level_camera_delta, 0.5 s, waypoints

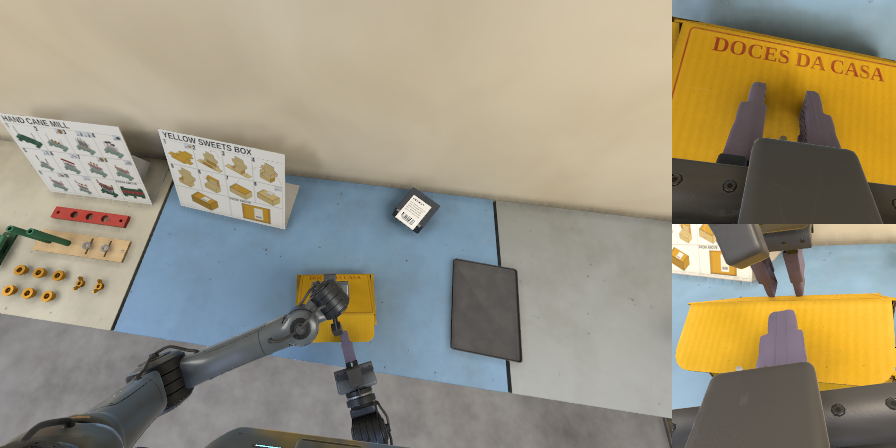R 22 762 -20, -26 18 95, 97 0 26, 0. L -15 804 113, -1 97 26, 100 0 2, 30. Base. Camera 944, 0 93 36, 100 0 0

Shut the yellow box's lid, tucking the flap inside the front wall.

R485542501500498500500 L500501499500500500500
